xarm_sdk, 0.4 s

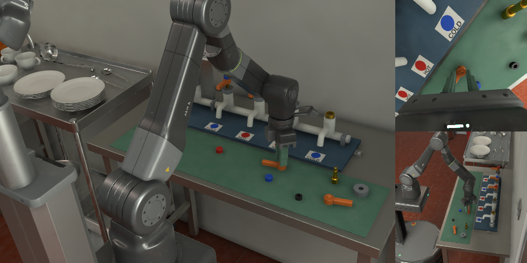R 545 -113 34, 0 0 -100, -72 -69 0, 24. Base. Camera -482 -611 894, 66 51 -55, 56 -82 -9
arm.set_servo_cartesian([545.5, -112.6, 34.0, 179.8, 0.1, -46.1])
arm.set_gripper_position(185)
base.move(0.0, 0.0, 0.0)

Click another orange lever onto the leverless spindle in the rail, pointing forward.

arm.set_servo_cartesian([545.9, -112.3, 29.7, 179.8, 0.0, -46.1])
base.move(0.1, 0.0, 0.0)
